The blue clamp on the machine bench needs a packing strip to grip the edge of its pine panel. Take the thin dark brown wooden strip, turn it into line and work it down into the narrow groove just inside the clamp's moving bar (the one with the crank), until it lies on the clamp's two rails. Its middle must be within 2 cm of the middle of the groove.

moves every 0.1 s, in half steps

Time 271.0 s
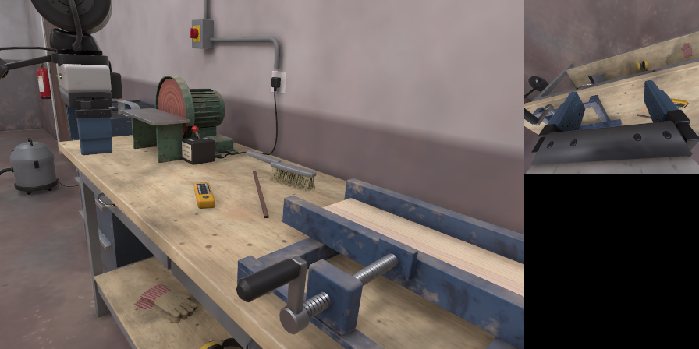C518 R437531376500600500444500583094e302421325

hold
R505502509
R512502523
R523504543500498500500
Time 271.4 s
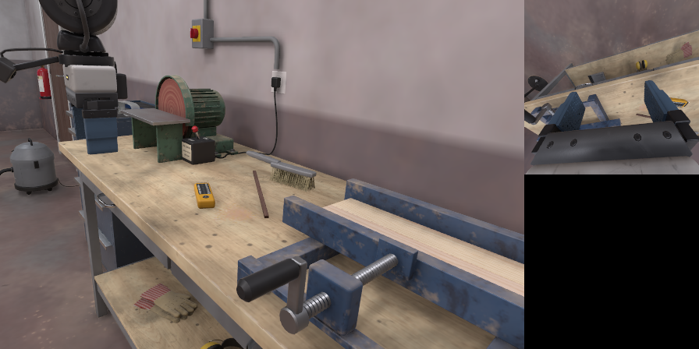C518 R439532379500600500444500583094e304422326

R533504565500494500500
R543508582500488500500
R551508594500482500500
R553508599500478500500
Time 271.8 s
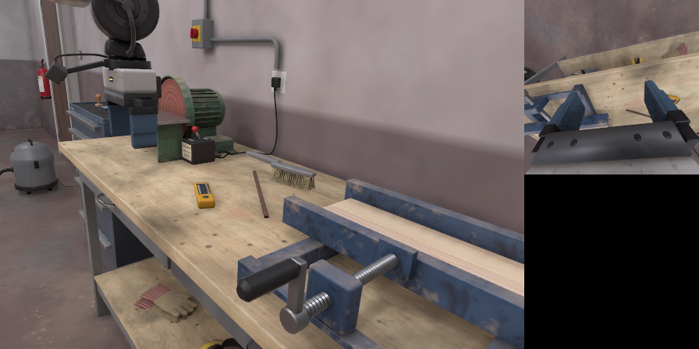C518 R448533397500600499436500577094e316423333

R553508599500476500500
R553508599503474499500
R554508600503472499500
R554506600500474500500
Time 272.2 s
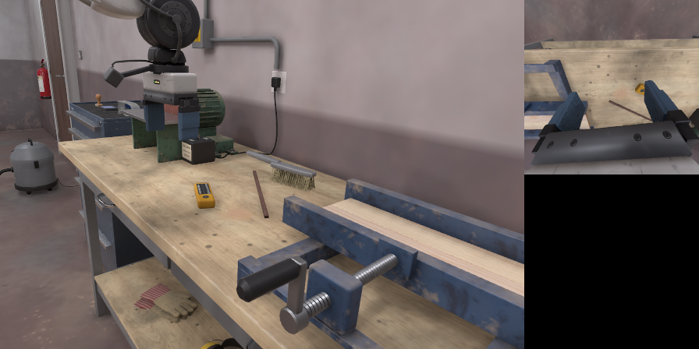C518 R459535418500600500422500563094e331427343

R553508599500474500500
R552508601500474500500
R553508599501474498460
R553508599503474499460
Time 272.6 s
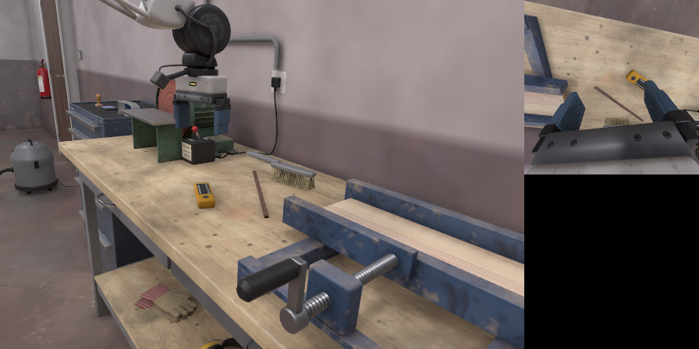C518 R470536438500600499412500548094e345433356

R553510599502472501460
R553514599500472500500
R553518599501474498460
R553522598501474498460
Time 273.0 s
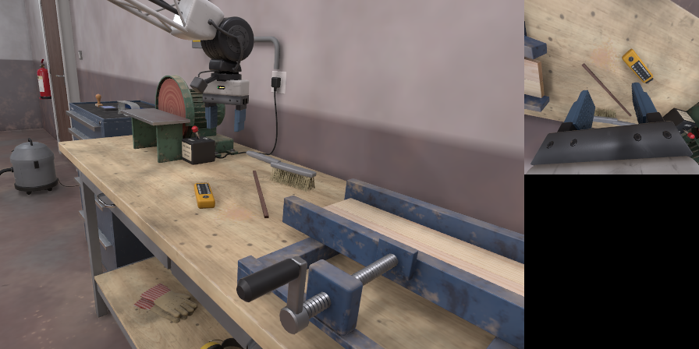C518 R481539459500600500405500530054e359442369

R552528597500474500472
R550536596500474500500
R550542591503474499500
R547552588503474499500
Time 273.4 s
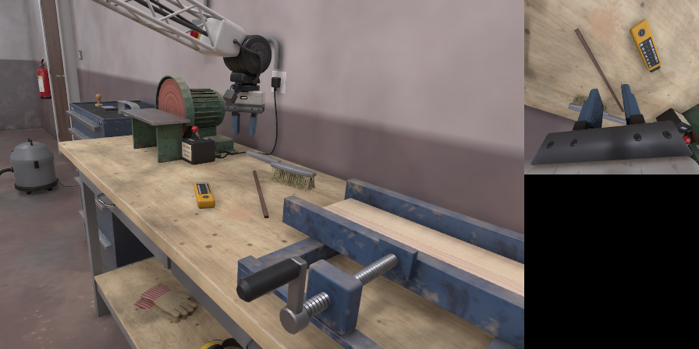C518 R492547479500600500401500511032e372454384

R544560585501474498500
R542574575500474500500
R537584566500476500500
R528592551501482498500
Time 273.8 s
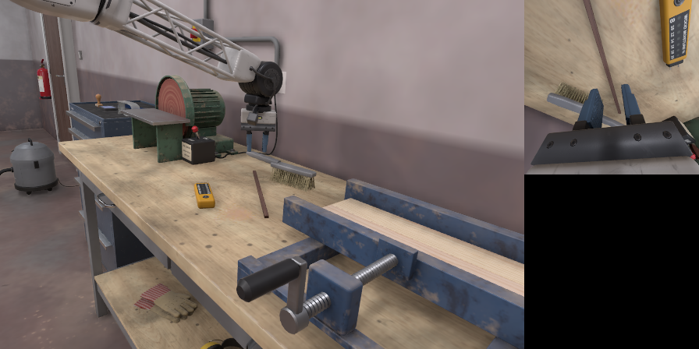C518 R500562494500600499400500493032e383469396

R518594538501488498500
R512584523
R508572512
R505552504
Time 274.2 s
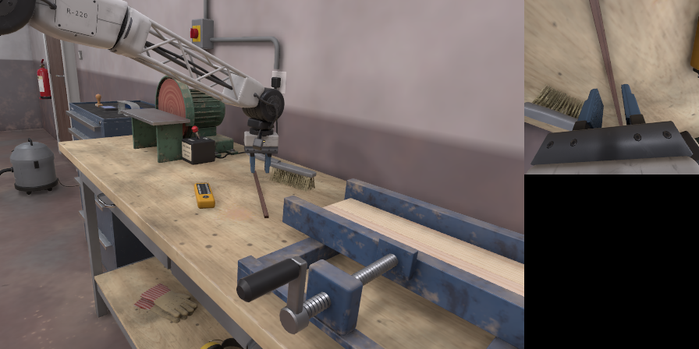C518 R502579498500600500401500490032e388478403

R502538501
R500518500
R500508500
hold
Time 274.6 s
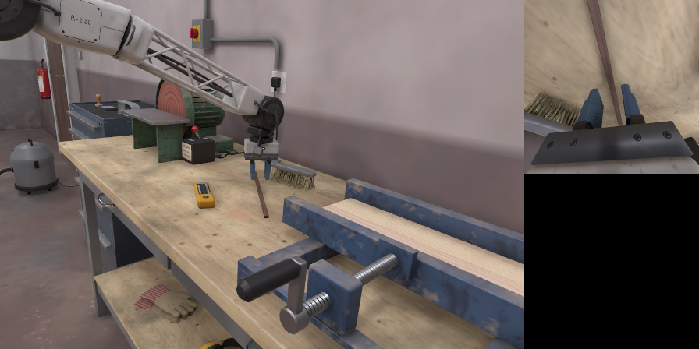C518 R502583498500600500401500490032e389480404

hold
hold
R501510498
R501522498
R501532498
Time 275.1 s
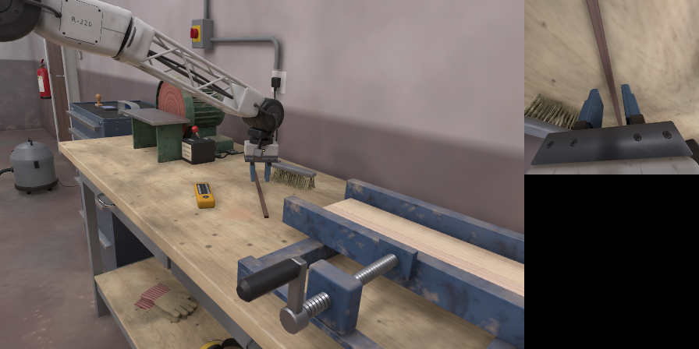C518 R502585498500600500401500490032e390480404

R502532501
R503528499
R501522498
R500516500
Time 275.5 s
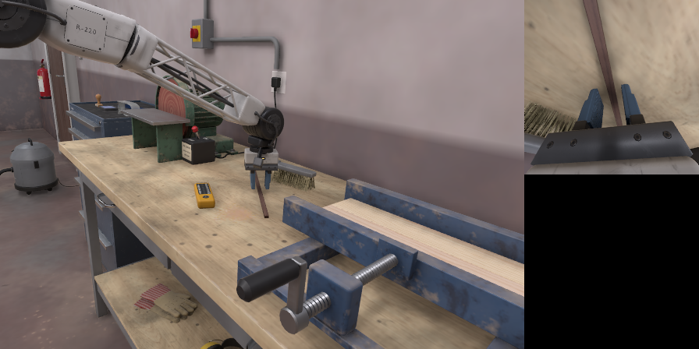C518 R503590498500600500401500490032e391482405

R500512500
R500506500
R500502500
R500502500500500500468
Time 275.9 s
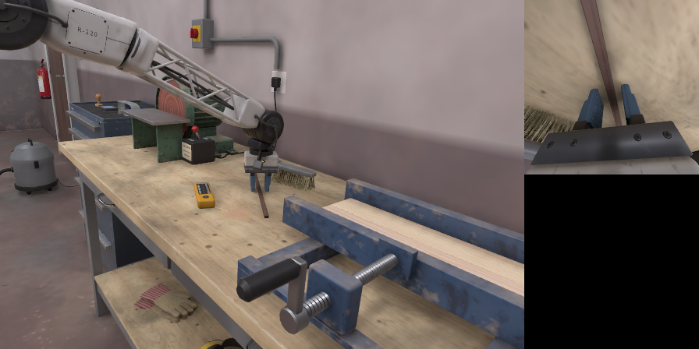C518 R503592498500600500401500490032e391483405

hold
hold
hold
hold
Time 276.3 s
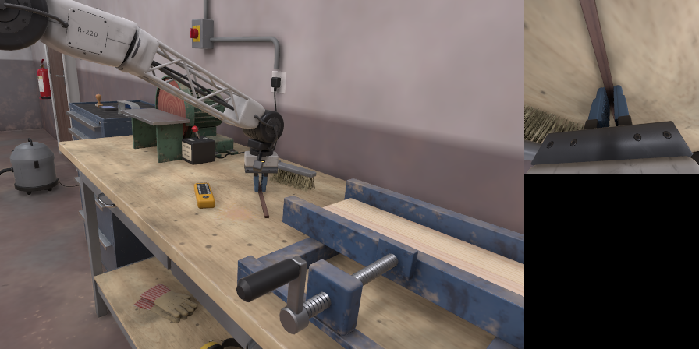C518 R503592498500600500401500490011e391483405

hold
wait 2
R490494489
R477484477
R462468462
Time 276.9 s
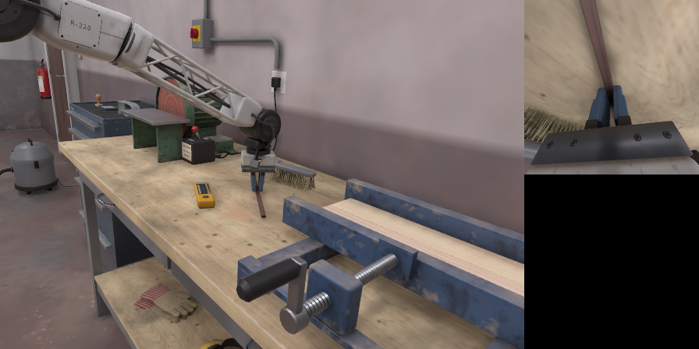C518 R500590495501600500401501490010e390480403

R455450452
R465422454499498502500
R485402461499494502500
R510398456498490504500
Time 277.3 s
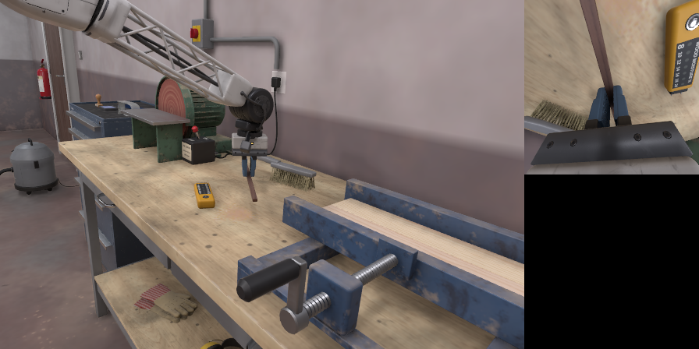C518 R494577487500600500401500488010e382468395

R530406447498488504500
R547426431498486505500
R558444418498484505500
R563466410498482505500
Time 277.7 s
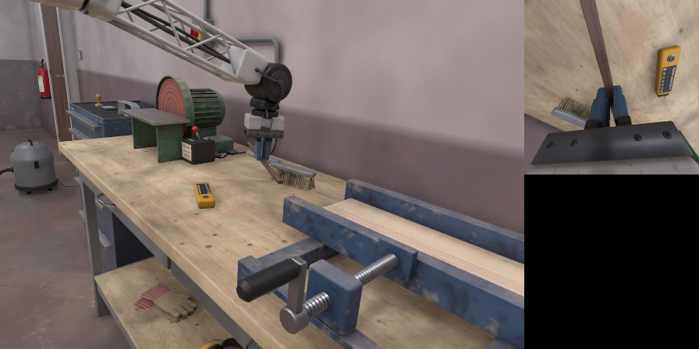C518 R504560471496600498403496476010e383464387

R566476409498482504500
R569488406498484504500
R569494406498484504500
R569498406498484504500
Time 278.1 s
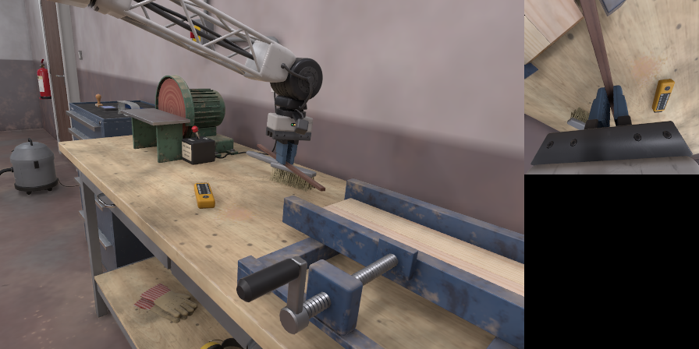C518 R518557451494600497407493465010e390465379

R569498406497484503500
R569502406497484503500
R567502407498484504500
R569498406498484504500
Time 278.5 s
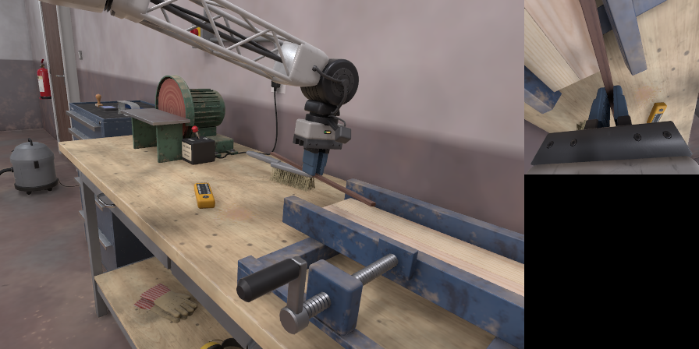C518 R531557434492600495411490456010e398468372

R569500406498482505500
R569500406496482505500
R569500406497484503500
R569500406498484504500
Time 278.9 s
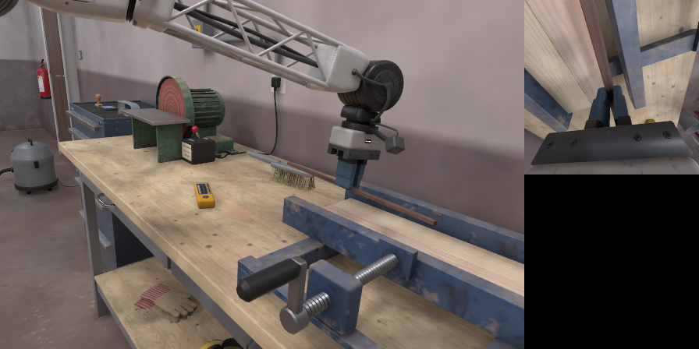C518 R547557412489599492418486444010e408474365

R569500406498484504500
R569504406498488504500
R568506405499490502500
R563518412
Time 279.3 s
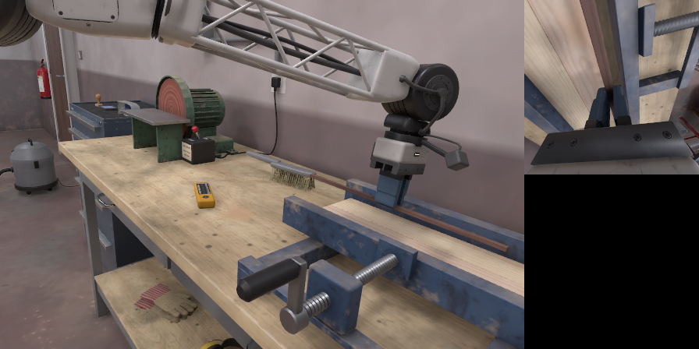C518 R561558393487599490424484437010e418482357

R555530419
R539548441498500499500
R521558461
R506558481
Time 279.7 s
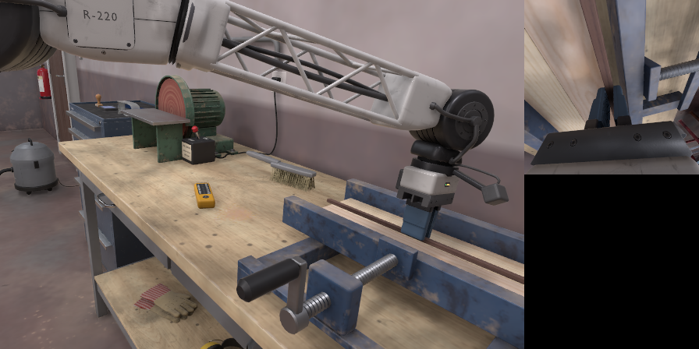C518 R568568381488599490424484437010e424489352

R498552490500500500500
R496538498
R498526499
R498512499
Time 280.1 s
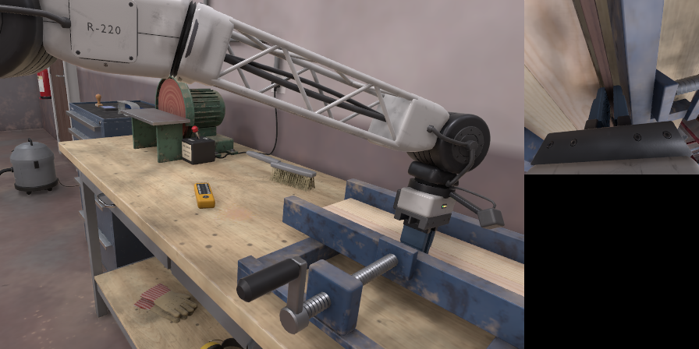C518 R568575381488599490424484437010e425490352

R498504499
hold
hold
R498506499
R498514499
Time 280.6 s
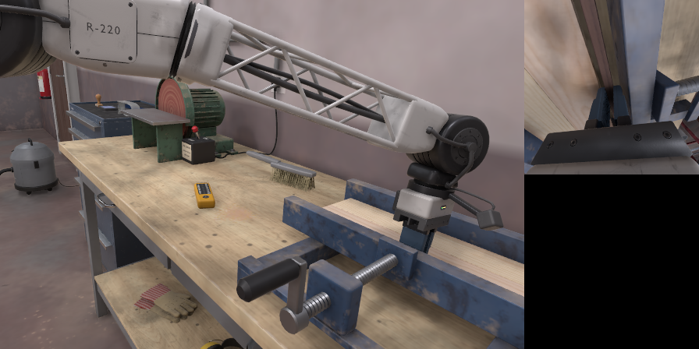C518 R568575381488599490424484437010e425490352

R499520497
R499520497
R498518499
R498514499
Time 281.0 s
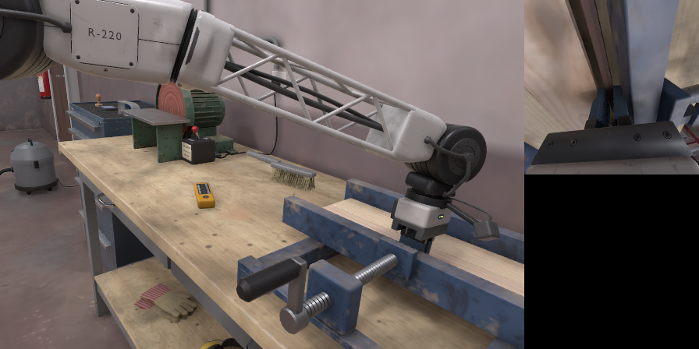C518 R567579380488599490424484437010e426491352

R500512500
R500508500
hold
hold
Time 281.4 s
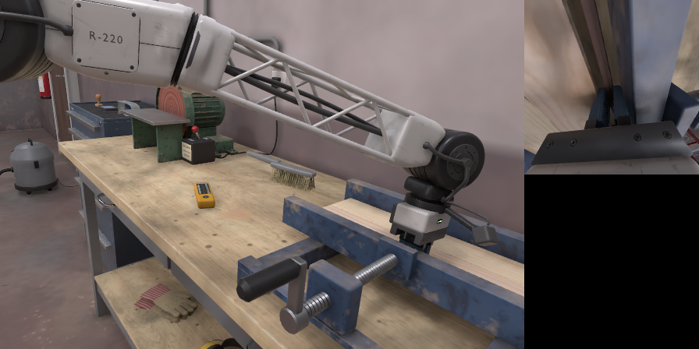C518 R567581380488599490424484437010e426492352

hold
R500500500500500500510
R500500500500500500505
hold
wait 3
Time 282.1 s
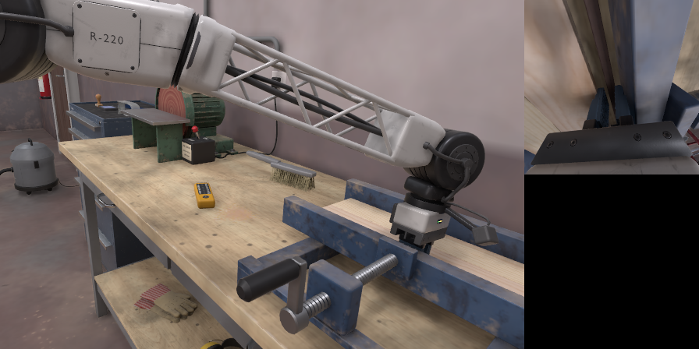C518 R567581380487599489424484437013e426492352

hold
hold
R498500499500500500495
hold
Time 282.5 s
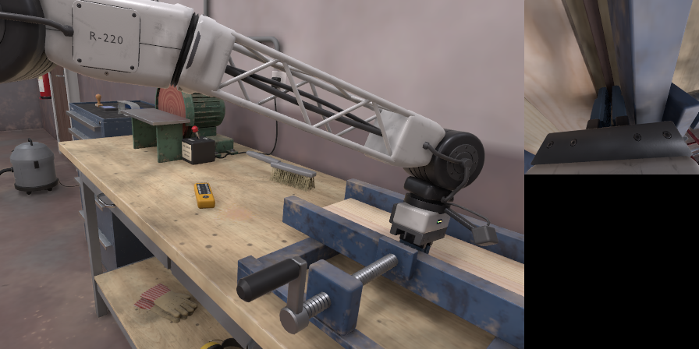C518 R567581380487599489424484437007e426492352

R500500500
hold
R502496501
R502484501
R504470502
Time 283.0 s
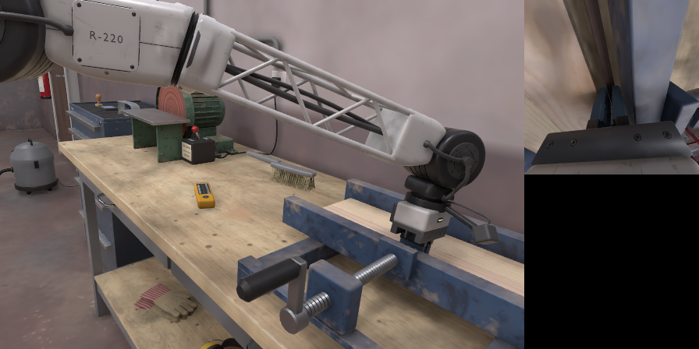C518 R567580380487599489424484437007e426491352

R505456504
R506444507
R508428508
R510418507500500500540
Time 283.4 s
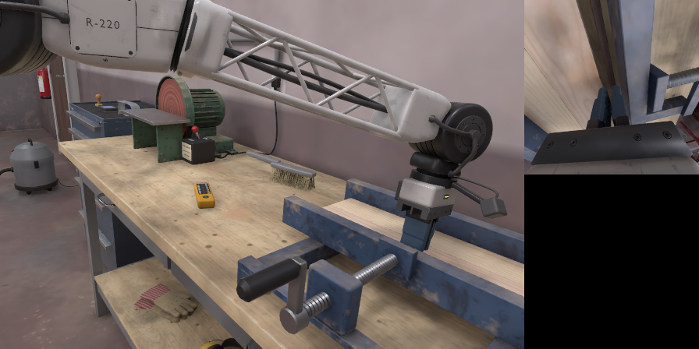C518 R568571381487599489424484437007e425490352

R510418507500500500540
R508432508500500500540
R507448505500500500540
R505470504500500500540
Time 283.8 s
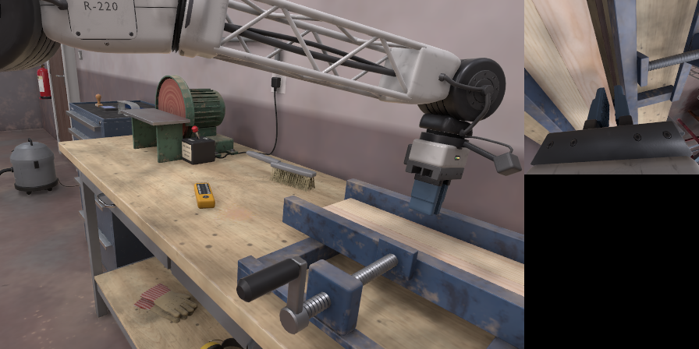C518 R570554383488599490424484437020e425489352

R502488501500500500540
R500496500500500500540
R501500498500500500540
R500500500500500500540
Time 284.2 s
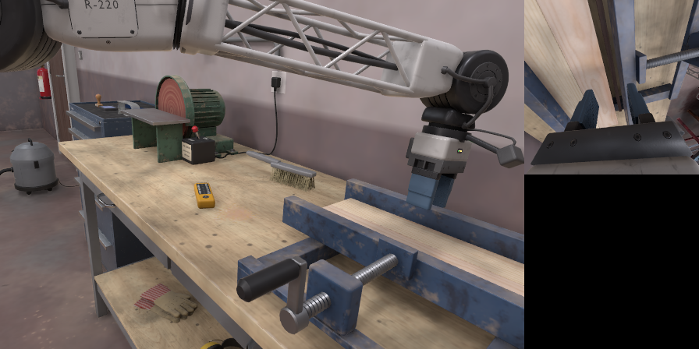C518 R570552383488599490424484437047e425489352

R500502500500500500540
R500502500500500500533
R500500500
hold
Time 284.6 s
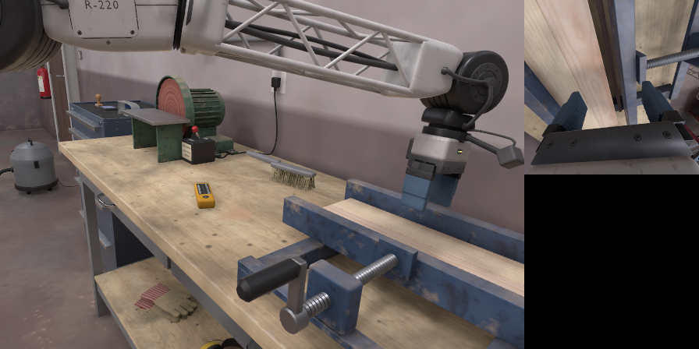C518 R570552383488599490424484437087e425489352

hold
hold
hold
hold
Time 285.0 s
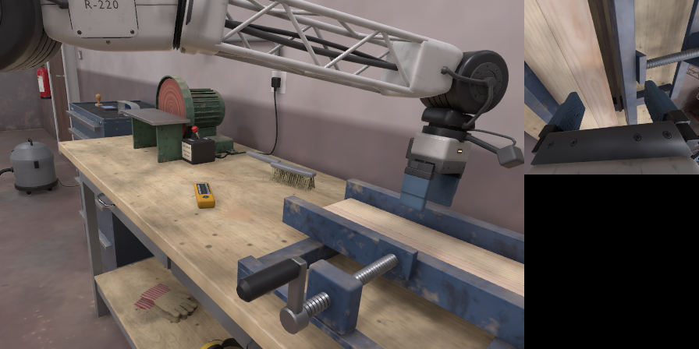C518 R570552383488599489424484437094e425489352

hold
hold
hold
hold
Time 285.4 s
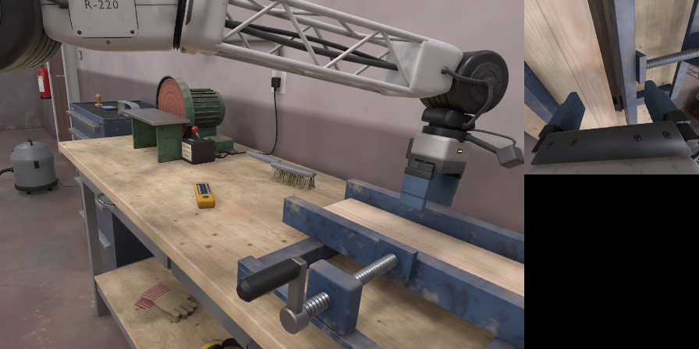C518 R570552383488599490424484437094e425489352

hold
hold
hold
hold
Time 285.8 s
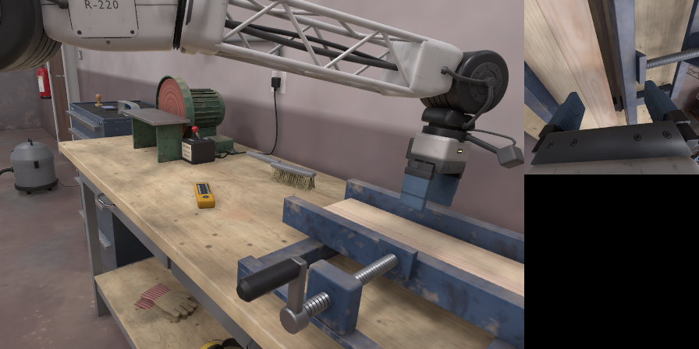C518 R570552383488599490424484437094e425489352

done
